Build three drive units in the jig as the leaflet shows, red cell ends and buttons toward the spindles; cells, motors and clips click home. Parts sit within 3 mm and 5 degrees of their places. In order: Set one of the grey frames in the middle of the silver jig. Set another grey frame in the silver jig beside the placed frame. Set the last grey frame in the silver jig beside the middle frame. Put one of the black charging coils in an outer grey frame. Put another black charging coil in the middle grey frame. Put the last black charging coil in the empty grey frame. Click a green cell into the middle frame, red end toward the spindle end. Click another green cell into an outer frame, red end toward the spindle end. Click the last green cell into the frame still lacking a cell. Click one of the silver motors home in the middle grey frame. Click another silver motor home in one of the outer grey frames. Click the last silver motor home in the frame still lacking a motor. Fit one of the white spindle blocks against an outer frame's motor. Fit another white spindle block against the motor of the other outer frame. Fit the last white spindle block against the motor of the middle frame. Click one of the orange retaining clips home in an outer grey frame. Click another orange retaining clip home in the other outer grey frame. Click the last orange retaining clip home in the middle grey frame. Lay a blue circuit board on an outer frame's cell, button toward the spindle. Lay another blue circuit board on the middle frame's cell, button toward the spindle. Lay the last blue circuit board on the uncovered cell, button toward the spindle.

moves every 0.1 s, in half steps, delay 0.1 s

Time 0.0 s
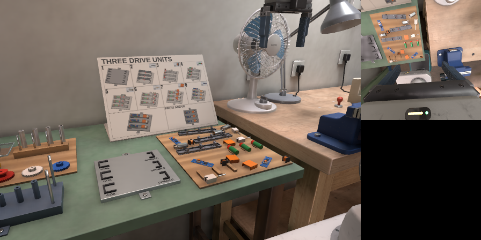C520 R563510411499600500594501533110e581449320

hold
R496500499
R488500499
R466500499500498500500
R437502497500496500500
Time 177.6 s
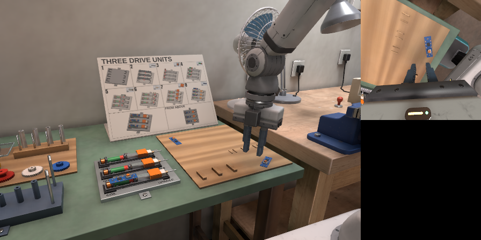C520 R546576389498600500580502440026e576450332

R533500510
R513500503501498498500
hold
hold
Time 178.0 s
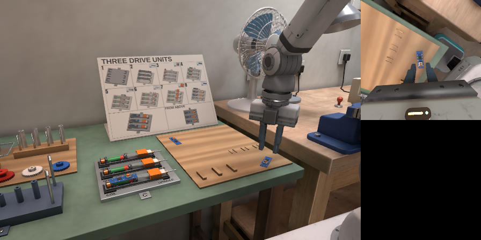C520 R555576392498600500583501444026e578450331

hold
R499510504501500498500
R499522504
R499530504
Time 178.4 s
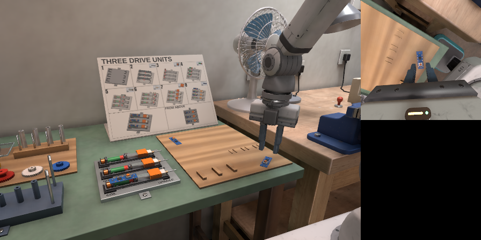C520 R555577392499600500583501444026e577450334

R500532503
R500528503
R499520502
R500512500
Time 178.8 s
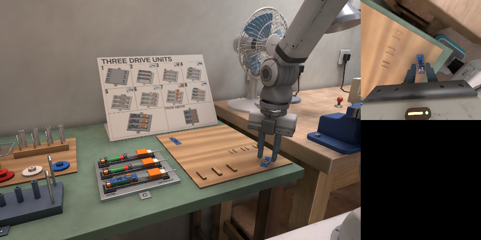C520 R555583393499600500583501444026e575451340

R500508500
R500504500
hold
R500500500500500500474
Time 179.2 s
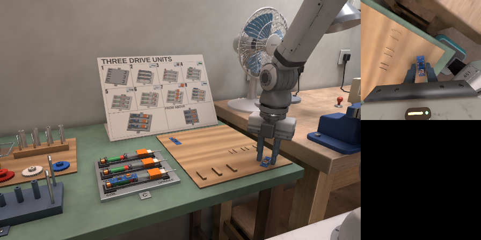C520 R555585393499600500583501444026e574451341

hold
hold
hold
hold
hold
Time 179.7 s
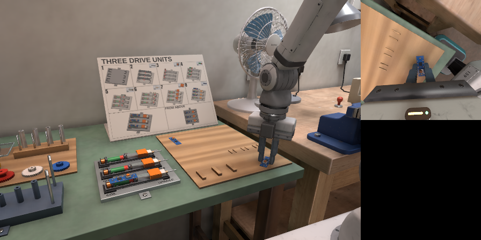C520 R555585393499600500583501444018e574451341

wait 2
R500494500
R498486499
R497470498500498500500
R491458498500492500500
R468462496500474500500
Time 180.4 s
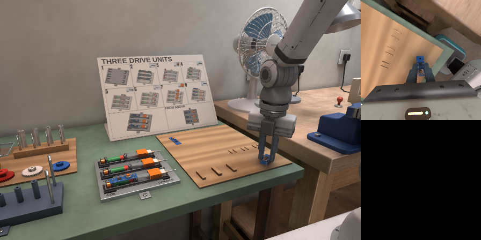C520 R555580393499600500584501445018e576450335

R441476492498454499500
R407490486498432499500
R384496483499414502500
R371500481499404502500
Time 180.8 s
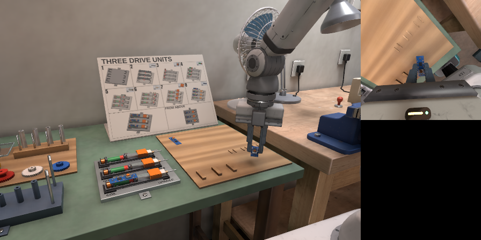C520 R543576391500600500597500474018e574450334

R369502480499400502500
R366502480499400502500
R366500480499400502500
R366500480499400502500
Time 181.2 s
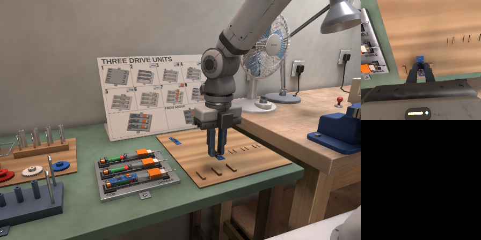C520 R516576387500600500590500544018e563453339

R366500480499400502500
R366500480499400502500
R368502481499400502500
R371502481499402502500
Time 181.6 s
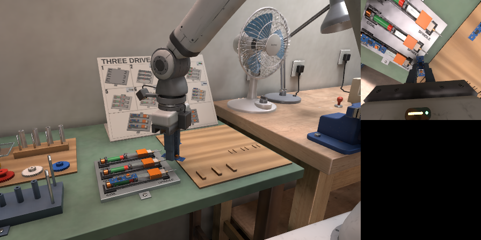C520 R488576382501600500537500593018e547458343

R379500483499408502500
R403500485499426502500
R431502492500448503500
R462502496500472503500
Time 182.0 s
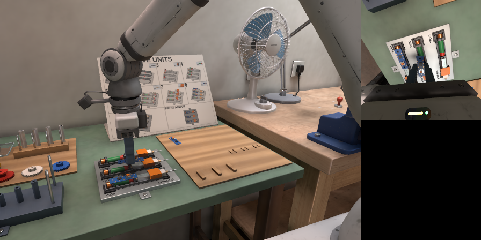C520 R463576378501600499473501596018e532465345

R486502499
R497500500500498500500
R500500500
hold
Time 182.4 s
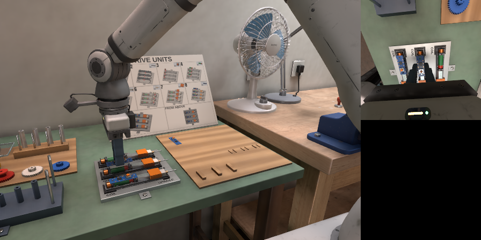C520 R458576377500600499461501592018e529467345

hold
R500504500
R497510500
R497512500
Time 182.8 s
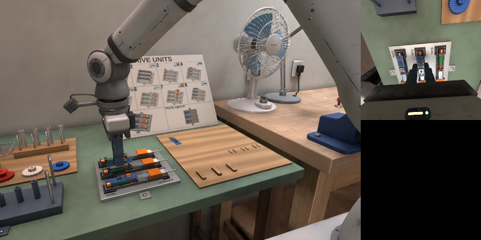C520 R458577377500600499461501592018e529468345

R500512500
R501510498500500503500
R500508500
R500504500500500500500
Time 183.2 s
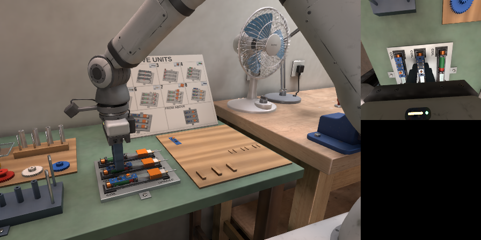C520 R458579377499600499461500592018e528468346

hold
hold
R500502500500500500512
hold
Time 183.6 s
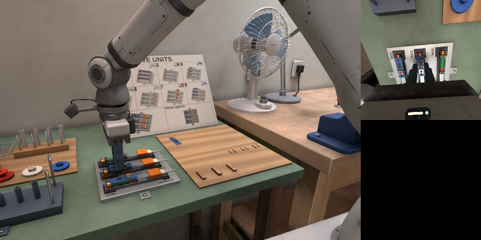C520 R458580377499600499461500592019e528468346

hold
hold
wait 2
R500494500
R502486501
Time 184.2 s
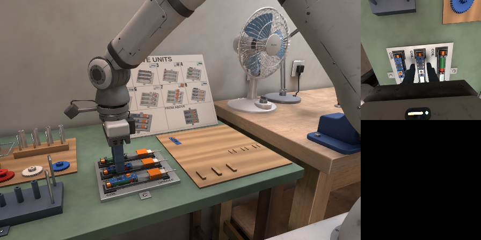C520 R458580377499600499461500592030e528468346

R504480505500504500500
R509476512500510500496
R523484533500528500500
R539494558500548500500
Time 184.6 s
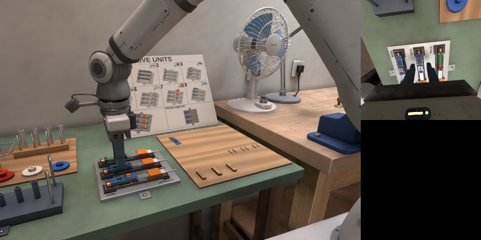C520 R458576378499600499464500593030e530467346

R555500583500568500500
R567500597500582500500
R572498606500588500500
R574498608500590500500
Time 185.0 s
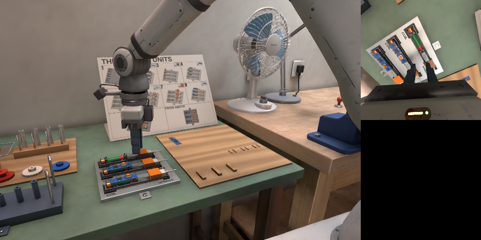C520 R471575397499600499518501598026e536466354

R574500608501590498500
R572500604501586498500
R562500593501576498500
R551500575501564498500
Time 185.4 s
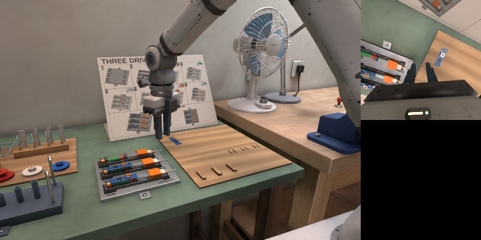C520 R484575417499600499569501573026e541468362

R532500547501542498500
R517500523500520500500
R505500509502506501500
hold
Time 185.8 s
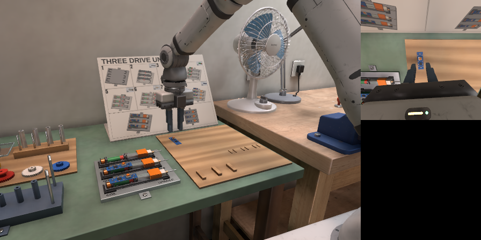C520 R492575429499600499589501546026e543469368

hold
hold
hold
R500510497
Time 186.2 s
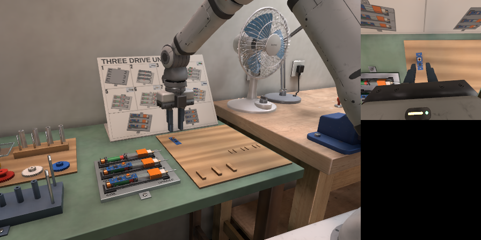C520 R492575429499600500589501546026e543469367

R496522495
R495532496
R497532498
R500528497
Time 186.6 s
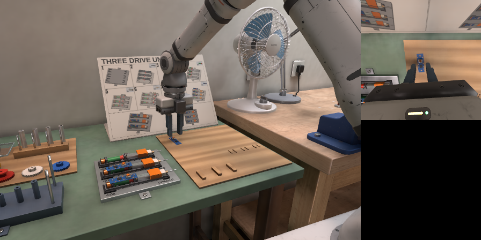C520 R491580428499600500589500546026e542470368

R501522498
R500514500
R500508500
hold
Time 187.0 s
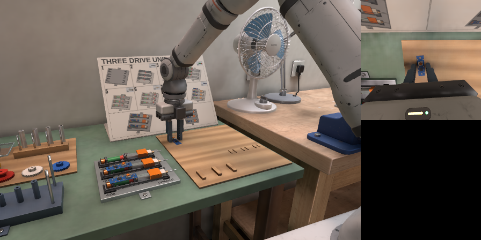C520 R491585428499600500589501546026e541472370

R500500500
R500500500498500499474
hold
hold
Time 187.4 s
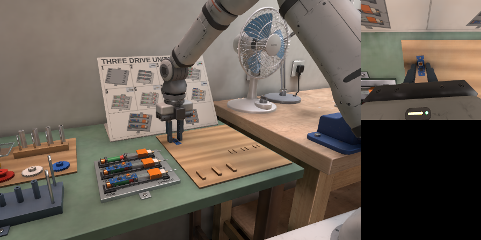C520 R491585428500600499589500546023e540473370

hold
hold
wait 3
R500494500
R500484500502502501500
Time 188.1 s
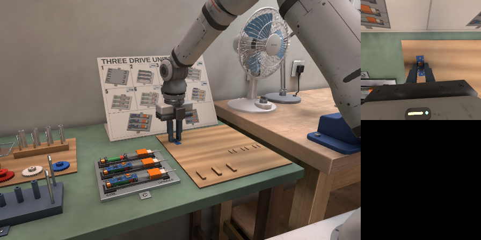C520 R491585428500600499589500546018e540473370

R497466498502504501500
R492454491500510500500
R474462475498532499500
R453480456500558500500
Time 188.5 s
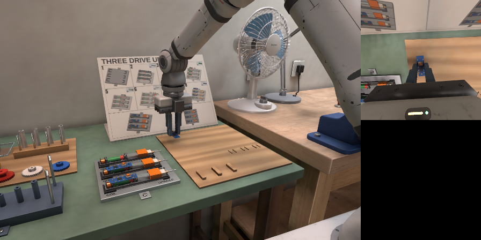C520 R489577426500600500594501535018e542470367

R431492436500580500500
R418498424499596502500
R414500418499604502500
R412500417499606502500
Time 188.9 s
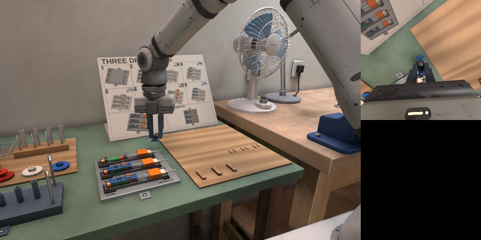C520 R473576411500600500595500470018e535470360

R414498418499606502500
R417500421499602502500
R431500436500584500500
R450502454500562500500
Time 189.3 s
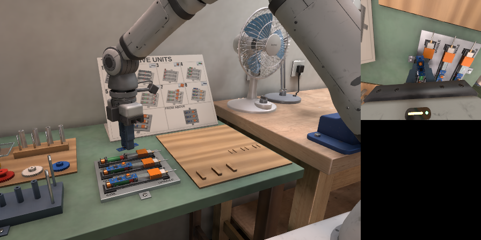C520 R457576396500600499558500419018e528472355

R474500475499534502500
R490500490499514502500
hold
hold
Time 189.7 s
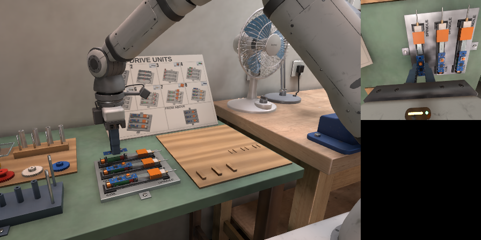C520 R452576391499600499539499408018e524473352

hold
R500506500
R498512499
R498512499
R500510500
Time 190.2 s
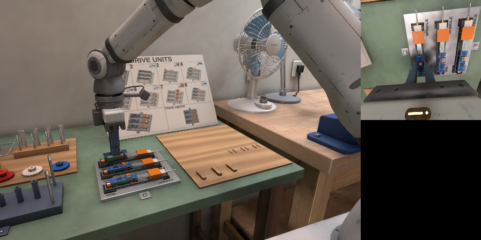C520 R452577391500600499539499408018e524474353

R500508500
R500508500
R500506500
hold
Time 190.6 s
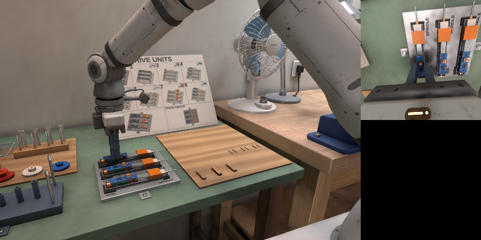C520 R452580391500600499539499408018e523474353

hold
R500502500500500500512
hold
hold
hold
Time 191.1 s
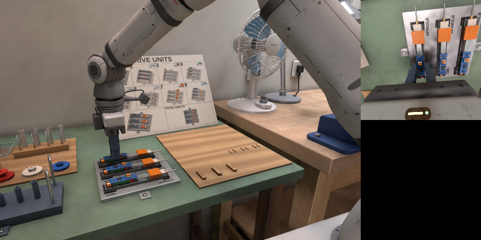C520 R452580391500600499539499408025e523474353

hold
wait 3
R500492500
R500482500500500500540
R500460500500500500540
